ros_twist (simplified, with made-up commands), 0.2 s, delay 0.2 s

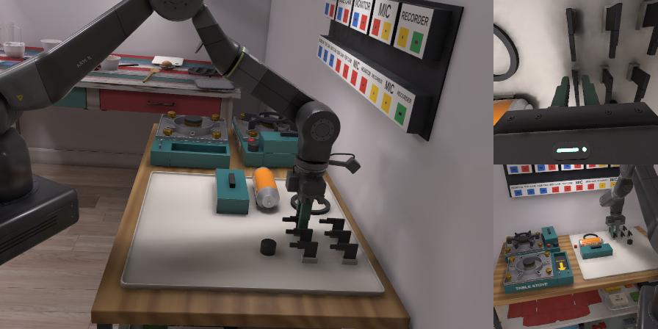R 353 -582 37, 0 1 -100, -86 -51 0, 20. Base. Camera -517 -817 532, 85 37 -39, 43 -90 10

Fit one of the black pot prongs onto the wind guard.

twist: {linear: {x: 0.000, y: 0.000, z: 0.000}, angular: {x: 0.00, y: 0.00, z: 0.00}}
gripper: {position: 0.000}
cmd_vel: {linear: {x: 0.000, y: 0.000}, angular: {z: 0.00}}
